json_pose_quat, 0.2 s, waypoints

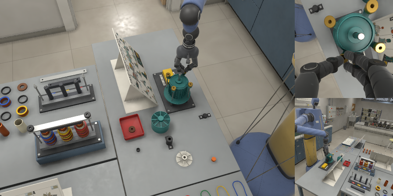R 583 -393 201, 0 0 -100, 93 -37 0, 0, tips 0 -11 176, 15 9 178, -15 10 178. Base. Camera 1033 484 1357, -15 -54 -83, -96 27 0
{"arm": {"position": [0.583, -0.393, 0.201], "rotation": [0.002, -0.829, -0.560, 0.000], "gripper": 0.000, "thumb": [0.000, -0.011, 0.176], "index": [0.015, 0.009, 0.178], "middle": [-0.015, 0.010, 0.178]}, "base": [0.000, 0.000, 0.000]}

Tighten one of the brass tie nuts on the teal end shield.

{"arm": {"position": [0.584, -0.393, 0.200], "rotation": [0.003, -0.811, -0.585, 0.001], "gripper": 0.003, "thumb": [0.000, -0.016, 0.176], "index": [0.015, 0.015, 0.178], "middle": [-0.015, 0.015, 0.177]}}
